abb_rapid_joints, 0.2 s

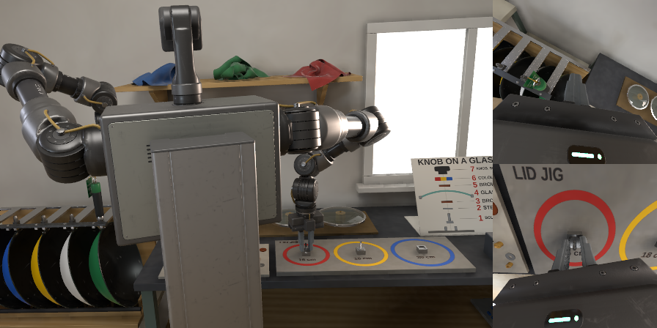R joints 80 60 -121 117 -55 -22 -36, 357 -395 847, 0 0 -100, -4 -100 0, 20. L joints 123 25 -125 115 -56 -26 -5, 633 200 1170, 71 0 -71, 0 -100 0, 0. Torso joints 827. Base. Camera -852 98 1497, 94 -23 -26, -25 -97 -5
T_ROB_R: MoveAbsJ [80.4,60.0,-121.4,117.3,-55.4,-21.5,-35.8], vmax, fine, tool0;
T_ROB_R: g_MoveTo 20.0;
T_ROB_L: MoveAbsJ [122.8,25.4,-125.0,114.6,-56.1,-26.0,-5.5], vmax, fine, tool0;
T_ROB_L: g_MoveTo 0.0;
Set_torso [827.4];
Set_base [0.0,0.0,0.0];

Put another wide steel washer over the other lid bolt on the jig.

T_ROB_R: MoveAbsJ [80.5,60.0,-121.3,117.2,-55.5,-21.4,-35.9], vmax, fine, tool0;
T_ROB_R: g_MoveTo 36.9;
T_ROB_L: g_MoveTo 0.4;
